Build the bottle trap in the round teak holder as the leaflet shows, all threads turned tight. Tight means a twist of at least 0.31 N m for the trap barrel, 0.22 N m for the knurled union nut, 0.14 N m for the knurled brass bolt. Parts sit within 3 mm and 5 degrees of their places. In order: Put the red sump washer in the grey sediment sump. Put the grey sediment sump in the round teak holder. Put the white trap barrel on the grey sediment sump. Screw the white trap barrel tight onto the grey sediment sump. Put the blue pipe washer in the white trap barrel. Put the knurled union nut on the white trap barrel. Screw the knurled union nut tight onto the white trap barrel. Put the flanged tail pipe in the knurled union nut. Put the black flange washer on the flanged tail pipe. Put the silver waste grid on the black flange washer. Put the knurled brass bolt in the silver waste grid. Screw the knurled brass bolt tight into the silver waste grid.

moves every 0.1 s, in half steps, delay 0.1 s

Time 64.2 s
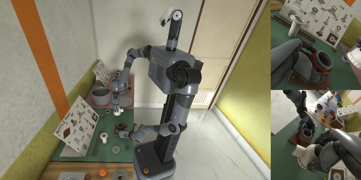C533 R466694469498600501504501400054t517511624i527582625m506582625r486543556e495588553 L476721437472537588593489534035t516488623i527418625m506455563r486458557e567639374

R516482452500414497500
R514482451500414497500
R514486451501412498500
R513488452501412498500
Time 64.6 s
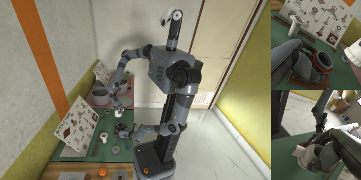C533 R469691460498600499561501421054t516512624i527582625m506583625r486543556e483591542 L476721437472537588593489534035t516488623i527418625m506455563r486458557e567639374

R513490452501412498500e450520413
R512492454501414498500e454516408 Lt505468493
R512494454500416500500e462516404
R511498456502416501500e470514403
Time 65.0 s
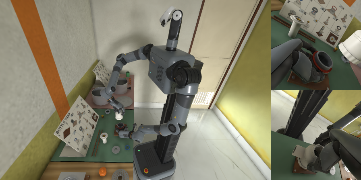C533 R472689450500600499597500474054t516512624i527582625m506583625r486543556e473596525 L476721437472537588593489535035t516488623i527418625m506455563r486458557e567639374

R510500460502422501500e477510408
R511504466502430501500e483508415
R509508472500438500500
R506512479500450500500
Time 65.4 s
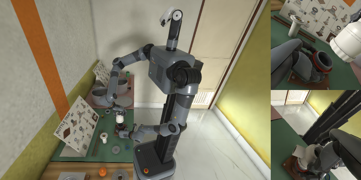C533 R475689441500600499595500532054t516512624i527582625m506583625r486543556e468598505 L476721437472537588593489534035t516488623i527418625m506455563r486458557e567639374

R504522488502470501500
R502530494
R501522498
hold
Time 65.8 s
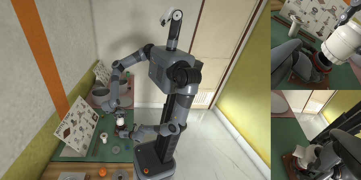C533 R476694438500600499584500554054t516512624i527582625m506583625r486543556e469601496 L476721437472537588593489534035t516488623i527418625m506455563r486458557e567639374

R500500500
hold
R500500500
R501504498498500499500
R503508500t504530494
R503510500497500500500
